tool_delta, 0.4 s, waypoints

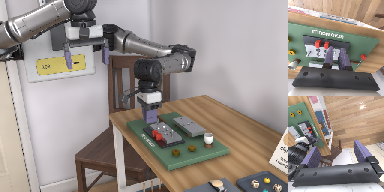R -172 203 894, 0 100 0, -93 0 -36, 94. L 0 441 1020, 0 100 -1, -39 1 92, 18. Camera 527, -2 33 94, 100 5 0

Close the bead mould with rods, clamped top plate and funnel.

R500500500 L473624513499500500500
